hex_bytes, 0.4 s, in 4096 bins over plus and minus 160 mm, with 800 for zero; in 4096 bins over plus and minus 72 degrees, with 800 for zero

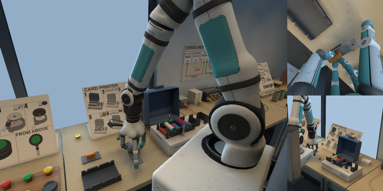R -42 480 563, 0 100 0, 88 0 47, 11, tips 0 -14 146, 100 -32 140, 7 11 146, -7 11 146, -89 -29 145. Base. Camera 567, 0 37 93, 100 -1 0

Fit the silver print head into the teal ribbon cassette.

8A3CB758680980280FFFC80080C7FB80080080080E7FC80B800800800800800800800800800
